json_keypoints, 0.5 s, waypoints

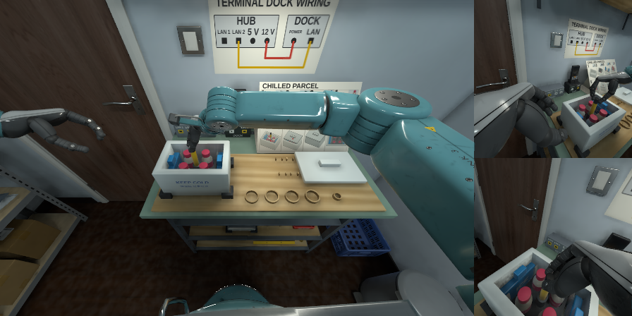R 520 121 187, -8 43 -90, 99 14 -2, 11, tips 15 33 125, 22 57 126, 4 59 125. L 476 359 254, -13 -69 -71, -98 19 0, 39, tips 15 -20 124, 21 -74 125, 4 -74 125. Base. Head -3 47. Camera 144 -4 524, 68 -4 -73, -5 -100 0
{"right": {"points": [528.7, 69.1, 294.9, 504.4, 118.4, 187.1, 534.7, 122.7, 186.6], "thumb": [14.9, 32.7, 124.7], "index": [21.5, 57.3, 126.1], "middle": [4.1, 59.3, 125.2]}, "left": {"points": [491.2, 442.2, 339.4, 446.6, 364.5, 254.3, 504.9, 353.5, 254.5], "thumb": [14.8, -19.9, 124.1], "index": [21.0, -74.2, 125.4], "middle": [3.8, -74.2, 125.1]}, "base": [0.0, 0.0, 0.000], "head": [-0.052, 0.820]}

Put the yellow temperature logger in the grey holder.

{"right": {"points": [528.6, 69.0, 253.9, 509.6, 119.0, 146.1, 529.4, 121.9, 145.7], "thumb": [15.9, 44.2, 121.5], "index": [20.9, 49.8, 123.6], "middle": [4.4, 56.5, 123.6]}, "left": {"points": [491.1, 442.3, 339.5, 446.4, 364.6, 254.3, 504.8, 353.5, 254.6], "thumb": [14.9, -19.6, 124.1], "index": [20.9, -74.1, 125.4], "middle": [3.8, -73.9, 125.0]}, "base": [-0.2, 0.1, 0.000], "head": [-0.053, 0.820]}
